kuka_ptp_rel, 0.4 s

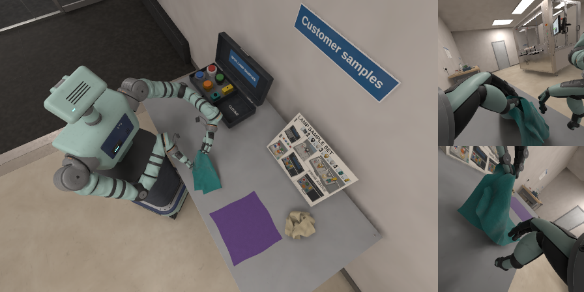R joints 41 -4 -72 98 52 -157 166, 345 89 58, 21 1 -98, 90 -39 19, 51, tips 13 8 105, 18 71 105, 3 71 105. L joints 23 48 -18 103 128 -71 -4, 417 156 154, -27 -61 -75, -62 70 -35, 0, tips 13 -36 102, 18 -47 105, 3 -46 103. Torso joints 295. Base. Camera 696 -250 1207, -18 40 -90, 93 37 -2

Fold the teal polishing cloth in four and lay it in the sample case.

R: PTP_REL {A1 11.25, A2 14.25, A3 0.12, A4 7.18, A5 1.22, A6 24.96, A7 -21.89}
R: GRIP(45.2)
R: SET_thumb({thumb_x 0.1, thumb_y 3.2, thumb_z 0.0})
R: SET_index({index_x 0.0, index_y -3.5, index_z 0.0})
R: SET_middle({middle_x 0.0, middle_y -1.3, middle_z 0.0})
L: PTP_REL {A1 -0.16, A2 0.01, A3 0.09, A4 -0.03, A5 0.11, A6 -0.05, A7 -0.17}
